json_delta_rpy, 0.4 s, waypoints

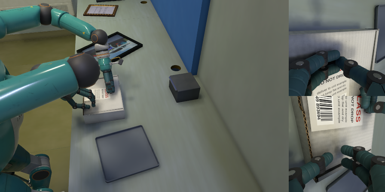R 384 46 77, 61 -10 -79, 78 -13 61, 12, tips 0 -15 145, 12 14 147, -12 14 147. L 490 111 71, -2 -53 -85, -21 -83 52, 0, tips 0 7 144, 12 -3 145, -12 -2 144. Base. Camera 360 -697 787, 25 68 -69, 94 -35 -1

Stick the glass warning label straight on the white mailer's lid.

{"right": {"position": {"x": 0.7, "y": 0.2, "z": -1.2}, "grip": 0.11, "thumb": {"thumb_x": 0.0, "thumb_y": -0.3, "thumb_z": 0.5}, "index": {"index_x": 0.0, "index_y": -0.1, "index_z": 0.1}, "middle": {"middle_x": 0.0, "middle_y": 0.1, "middle_z": 0.0}}, "left": {"position": {"x": 19.1, "y": 0.6, "z": -1.8}, "rotation": {"roll": 0.1, "pitch": -0.2, "yaw": 0.0}, "thumb": {"thumb_x": 0.0, "thumb_y": -2.1, "thumb_z": -0.1}, "index": {"index_x": 0.0, "index_y": -1.4, "index_z": 1.0}, "middle": {"middle_x": 0.0, "middle_y": -3.4, "middle_z": 2.1}}, "base": {"forward": 0.3, "left": 0.4, "turn_left": 0.0}}
